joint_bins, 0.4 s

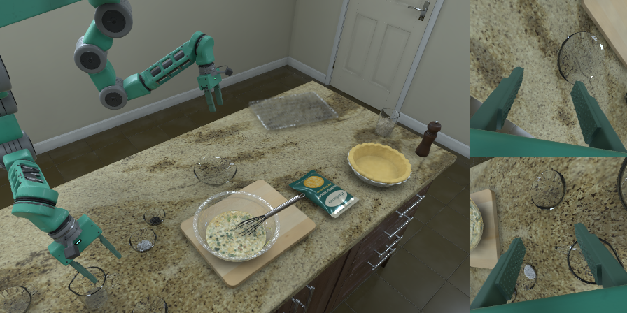R joints 26 -38 34 114 51 -102 -154, 387 -333 180, 52 12 -85, -23 -93 -28, 68. L joints 41 -38 41 119 143 142 -81, 296 399 236, 33 -11 -94, 11 -98 15, 66. Torso joints 512. Base. Camera 889 -642 994, -33 69 -65, 89 46 3

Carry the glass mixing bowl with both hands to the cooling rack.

103 144 127 113 109 136 136 162 94 149 113 116 128 98 171 162 128 128 128 128
